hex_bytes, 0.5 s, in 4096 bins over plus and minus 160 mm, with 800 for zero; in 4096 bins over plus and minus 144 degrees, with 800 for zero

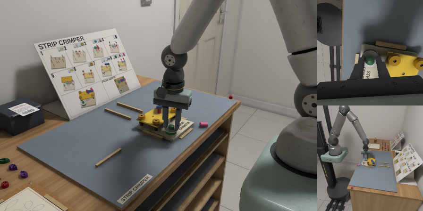R 48 434 776, 0 100 0, -94 0 34, 28. Base. Camera 486, 1 43 90, 100 -1 0

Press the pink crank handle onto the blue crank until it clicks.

7397626AA8087C7892BF1800800800
